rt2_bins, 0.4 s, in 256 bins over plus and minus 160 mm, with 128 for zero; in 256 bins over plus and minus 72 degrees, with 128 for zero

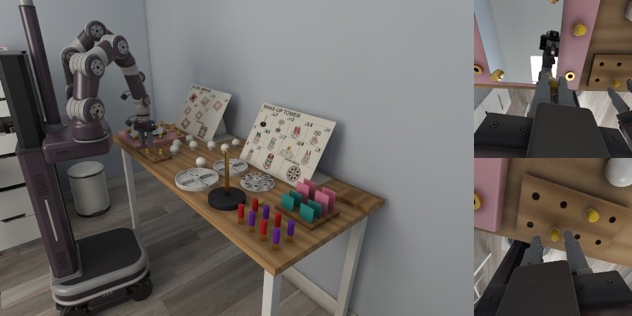R 312 7 62, 1 0 -100, 60 -80 1, 36. L 347 187 142, 0 -1 -100, 0 -100 1, 14. Base. Camera -4 -1439 600, 46 79 -40, 87 -50 1

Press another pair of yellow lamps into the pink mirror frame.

0 129 127 106 128 128 128 156 128 128 128 128 128 128 254 128 128 128
